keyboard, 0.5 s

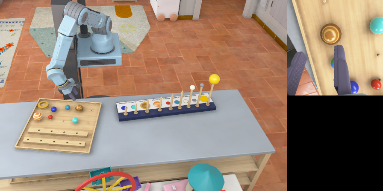R -341 1090 1226, 42 91 -2, -5 0 -100, 44. Camera 1199, 3 65 76, 100 -5 0

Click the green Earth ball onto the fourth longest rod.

> a55 f32 s6
